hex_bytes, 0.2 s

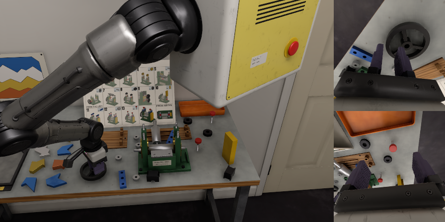R 199 642 1123, 0 100 0, 100 0 9, 86. L -261 765 740, 0 100 0, -62 0 78, 26. Base. Camera 830, 0 57 82, 100 1 0

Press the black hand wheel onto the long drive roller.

80080080080080080017080F7F585A80080081CB9F800800800
